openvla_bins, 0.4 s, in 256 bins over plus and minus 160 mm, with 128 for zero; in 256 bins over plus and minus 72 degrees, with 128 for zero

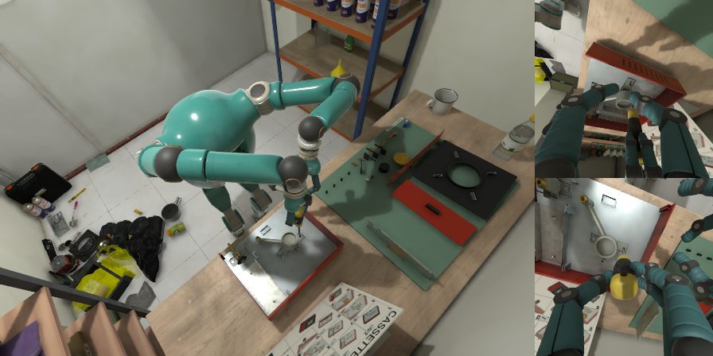R 92 111 843, 14 55 83, 46 -77 43, 22, tips 0 -21 144, 12 17 146, -12 20 146. L 117 47 920, -3 79 62, 88 31 -36, 42, tips 0 15 146, 12 -15 147, -12 -74 146. Base. Camera 972, -13 -54 -83

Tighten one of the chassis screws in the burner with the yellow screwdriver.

128 127 125 122 97 82 15 128 128 128 128 128 128 128 128 128 128 128 128 128 128 128 86 128 128 128 128 128 128 128 128 128 128 128 128
